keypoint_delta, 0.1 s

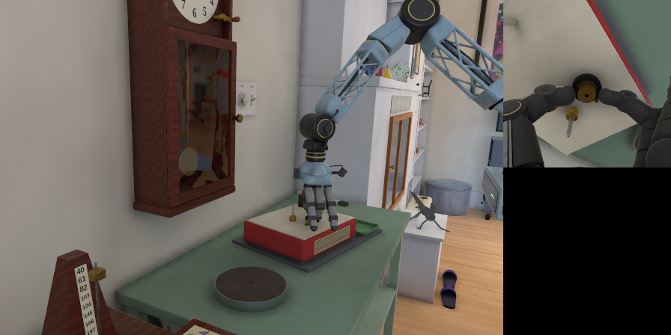R 198 370 1138, 0 100 0, 13 0 -99, 30, tips 0 -28 158, 30 117 164, 0 25 160, -30 119 162. Camera 1220, 0 19 98, 100 -2 0

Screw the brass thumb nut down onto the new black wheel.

R500500500482501489518500511t500502500i500507494m500498500r500505496
